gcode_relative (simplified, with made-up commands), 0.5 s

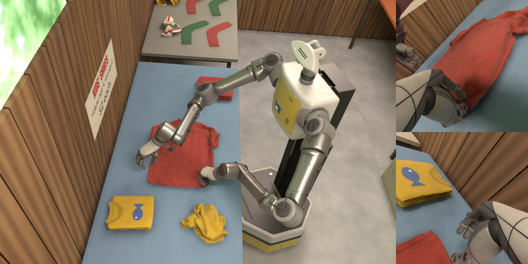R 813 -51 85, 0 -1 -100, 99 11 0, 36, tips 14 25 134, 25 77 135, 6 77 136, -11 77 132. L 531 95 24, 0 0 -100, -64 77 0, 0, tips 20 -57 129, 27 -66 137, 5 -56 134, -11 -54 131. Base. Camera 946 1076 1590, -22 -63 -74, -96 29 4

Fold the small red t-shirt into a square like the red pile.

T1 G91 G1 X-82.5 Y-37.8 Z33.2 A0.5 B-0.2 C4.7 S39.3
T1 M100 (thumb) -0.1 -0.9 0.0
T1 M100 (index) -0.1 1.3 0.0
T1 M100 (middle) 0.0 2.1 -0.2
T1 M100 (ring) -0.1 2.9 0.0
T2 G91 G1 X-0.1 Y-0.4 Z0.1
